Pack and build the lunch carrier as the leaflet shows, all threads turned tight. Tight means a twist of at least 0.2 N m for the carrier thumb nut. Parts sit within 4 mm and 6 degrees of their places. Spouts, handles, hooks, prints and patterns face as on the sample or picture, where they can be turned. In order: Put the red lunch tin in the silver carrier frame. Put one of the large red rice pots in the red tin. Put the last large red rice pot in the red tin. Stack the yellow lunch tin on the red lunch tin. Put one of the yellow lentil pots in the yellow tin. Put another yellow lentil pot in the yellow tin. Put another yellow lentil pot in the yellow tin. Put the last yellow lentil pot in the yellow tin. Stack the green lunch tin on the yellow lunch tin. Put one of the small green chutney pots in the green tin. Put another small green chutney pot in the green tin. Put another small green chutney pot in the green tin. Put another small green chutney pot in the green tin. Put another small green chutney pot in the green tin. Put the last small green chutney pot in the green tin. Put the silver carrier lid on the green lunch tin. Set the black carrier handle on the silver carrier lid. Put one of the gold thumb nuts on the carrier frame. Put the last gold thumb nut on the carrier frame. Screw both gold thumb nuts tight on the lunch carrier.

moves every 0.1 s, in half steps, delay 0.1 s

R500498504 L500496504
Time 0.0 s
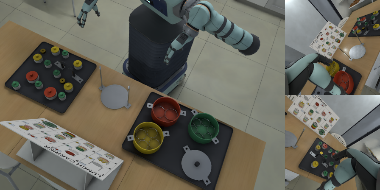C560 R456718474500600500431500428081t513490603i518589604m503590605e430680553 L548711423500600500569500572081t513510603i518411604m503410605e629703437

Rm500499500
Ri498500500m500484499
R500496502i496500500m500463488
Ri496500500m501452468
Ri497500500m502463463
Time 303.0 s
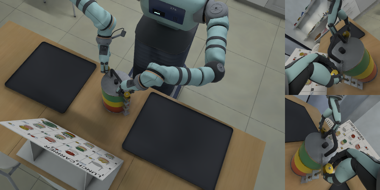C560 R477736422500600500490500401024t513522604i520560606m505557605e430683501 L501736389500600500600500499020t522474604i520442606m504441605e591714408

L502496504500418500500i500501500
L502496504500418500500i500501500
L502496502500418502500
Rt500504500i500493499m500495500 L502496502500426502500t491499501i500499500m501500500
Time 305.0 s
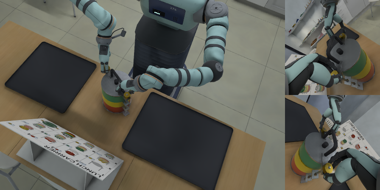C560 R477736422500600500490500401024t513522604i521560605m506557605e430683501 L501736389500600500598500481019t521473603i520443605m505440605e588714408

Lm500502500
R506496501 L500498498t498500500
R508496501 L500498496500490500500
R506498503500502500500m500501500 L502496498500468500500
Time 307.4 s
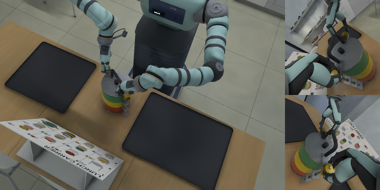C560 R478736422500600500487500401023t513522604i521559606m506557605e430682500 L501736388500600500600499490019t521473603i520443605m504441605e589713408

L504496504500422500500
L502496504500418502500e510482497
L502498502500418502500
L502496502500418500500
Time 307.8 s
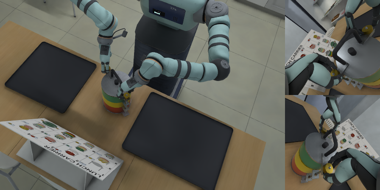C560 R478736422500600500487500401024t513522604i521560606m506558605e430683500 L501736389500600500588500547021t520474603i520442605m504439605e594709407

Rt500504501i499498500m500495500 L502496502500426500500t492501501i500499500m501499500
L502496502500442502500
Rt499500500m500499500 L502496502500468502500t494500501
Rt500505498i499495498m500498498 L502496502500506500500t498501500i500501500m500501500
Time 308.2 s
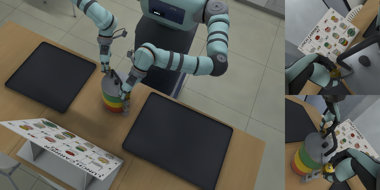C560 R477736422500600500487500401022t513523605i520560606m506556606e430683500 L501736389500600500556500583024t514475604i520440605m505438605e589702408

Rt501511496i499492498m499495497 L504496502500540500500t500496499i499504499m500503499
Rt501515495i499491498m499493497 L504498502500566500500
Rt501512496i499493498m500495498 L504498502500578500500t500494498m500504499
Ri499492499 L504496502502582500500t500493498i500504499m500504499
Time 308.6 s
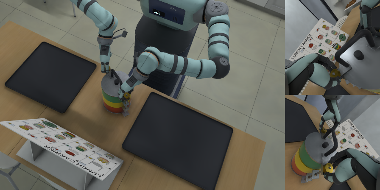C560 R478736422500600500487500401019t512525604i520558605m505555604e430683500 L501736389501600500581500559022t514474604i520441605m505439605e592706407

Rm500495499 L502496500500582500500t499492498i500505499m500505499
Rt503512497 L502496500500582500500t499492498m500506499
Rt501507499i499495499m500497499 L502496500500574500500t498496499i500502500m500503499
R502496502500502500500t500501500i500500499m500500499 L502496500500558502500t498500500i500498500m500499500
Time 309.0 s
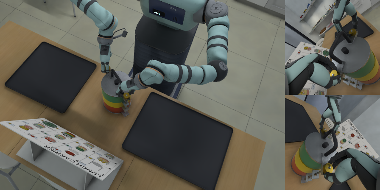C560 R478736422500600500487500401019t512525604i521559606m505555605e430683500 L501736389501600500600499502017t517472603i520444604m505441605e592711407

Rt500499500i500501500m500501500 L502496500500540502500t498501500m500499500
Rt500498500i500502500m500502500 Li500499500
L502498500498504498500
hold
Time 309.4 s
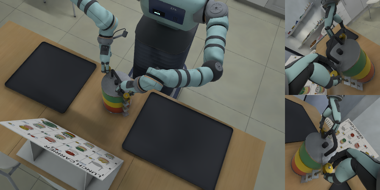C560 R478736422500600500486500401023t512523604i521561606m505557605e430683500 L501736388499600500598501478021t517474604i520443604m505439605e588713408

Lt498499500
R502498500 L500498500
R504498500 L498496496t497498499
R506498501t500499500i500499500m500501500 L498496496500490500500
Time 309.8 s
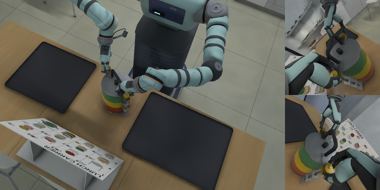C560 R478736422500600500486500401024t512522604i521561606m505557605e430683500 L501736388500600500598500478021t516475604i520443604m505439605e587713408

Ri500498500 L498498498500468500500m500501500
R502498500500502500500 L500498500500442500500t497496499m500503500
L502496502500416500500
R502496502500502500500 L502496502498400500500t498495499
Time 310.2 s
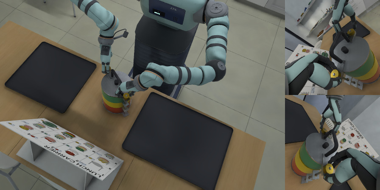C560 R478736422500600500485500401025t512522604i521559606m505558605e431683499 L501736387501600500599499510022t514476604i520443604m505441605e590712407

R502496502500504500500 L500496502498396502500t500494498e496466502
Rt501504500i499493499m500496500 L500496502500404502500t501497500i500500501
L500496504500424502500t503492499i499504500m500504499
R500498502500502500500i499498499m500495500 L500496504500458500500t503487497i499507499m500507498
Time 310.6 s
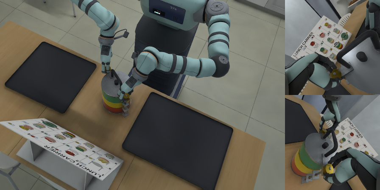C560 R478736422500600500483500401022t512523604i521558606m505557605e431682499 L500736387500600500567500574022t511476604i520441605m505441605e591704407

Rt501504499i499497499m500499499 L500496502500500500500t504487496i499508498
Rt501510497i499494498m500497498 L502498502500538500500t505485496i499509498m500508498
Rt501513496i499492498m500495498 L502498502500564500500
Rt501510497i499493498m500496498 L502498502500578500500t503490498i499506499m500504499
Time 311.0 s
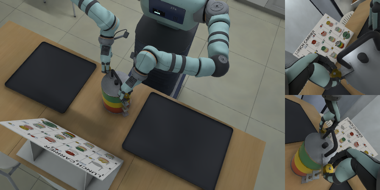C560 R478736422500600500482501402021t513524604i520557605m505556605e431682499 L500736387500600500574500568020t513475604i520442605m505443605e591703408

Ri499493499m500496499 L502498502500582500500t500489497i499507498m500504499
Rt501511497 L500498504502584500500t498488496i499509498m500505498
Ri499494499 L500498504502584500500t496486495i499510497
Rt500506499i499497499m500498499 L502498502500574500500t497493498i499504499m500504499
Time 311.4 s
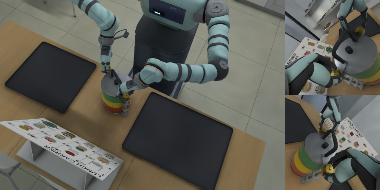C560 R478736422500600500482500402020t512523604i520557606m505556605e431682499 L500736387501600500599499512018t518474604i520444605m504443605e592710407

Rt500501500i500499500m500499500 L502498500500558502500t499500500i500498500m500501500
Rt500499500i500500499m500501500 L504496500500532502500t498502501i500496501m500499500
Rt500498500i500501500m500501500 L504498500498494500500t498503501i500495501
L502498500498460498500t498503500m500499499
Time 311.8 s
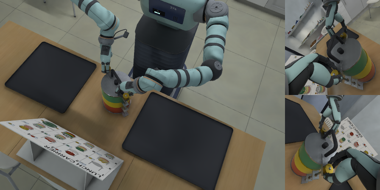C560 R478736422500600500482500402023t513522604i521558605m505557605e431682499 L500736387499600500598501479021t520475604i520442605m504442605e587712408

L502496502500436498500i500499500m500499500
Rm500501500 L502496504500422500500
L504496504500418502500i500501500
L502496502500418502500
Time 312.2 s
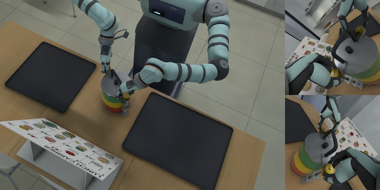C560 R478736422500600500482500402024t512521604i520559606m505558605e431682499 L500736387501600500596499529024t518477604i520440606m504440605e593709407

L502496502500418500500
Rt500504500i500494499m500496500 L500496504500426500500t494497501i500506500m501500500
L500496504500442500500i500502500
Ri499499499m500496500 L502496502500470500500t495499500i500502499m501500500
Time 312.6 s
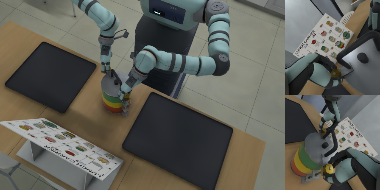C560 R478736422500600500482500402022t513522604i521557606m506557605e431682499 L500736388500600500565500576023t516476605i520441606m504440605e591701408

Rt500504499i499497499m500499499 L504496500500506500500t499497498i499504498m501503499
Rt501510497i498494498m500497498 L504496500500540500500t501492496i499506498m500505498
Rt501511497i499493499m500496498 L504498500500564500500t501489496i499508498m500506498
L504496500500578502500t501488496m500506498
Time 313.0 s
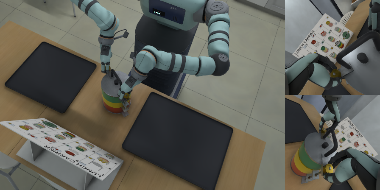C560 R478736422500600500482500402021t513523604i520557605m506556605e431682499 L500736388501600500573500568021t515475604i520442605m505442605e591701408

Ri499493499 L504496502500584502500t499487496i499508498
L502496502500584500500t497492498i499506499m500503499
L502496502500582500500t496492498i499507499m500504499
Rt500505499i499496499m500498499 L502496500502574500500t497496499i500503500m500502500
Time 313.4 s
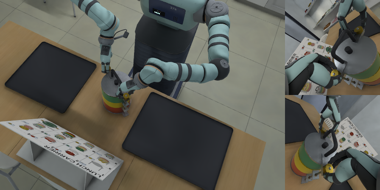C560 R478736422500600500482500402020t513524604i520557606m506556605e431682499 L500736388501600499599499512018t519473603i520444605m505442604e593708407

Rt500501500i500499500m500499500 L502496500500558500500t499500500i500499500m500501500
Rt500499500i500501500m500501500 L502496498500540500500t499502500i500497500m500499500
Rt500498500i500501500m500502500
Rt500498500i500501500 L502496500500504500500
